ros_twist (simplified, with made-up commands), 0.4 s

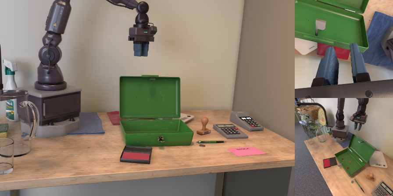R 280 239 338, 5 -3 -100, -26 -97 2, 22. Camera 1131 -852 466, -58 78 -22, 80 60 5

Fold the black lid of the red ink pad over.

twist: {linear: {x: 0.083, y: -0.164, z: -0.159}, angular: {x: -0.07, y: -0.11, z: -0.52}}
gripper: {position: 0.022}
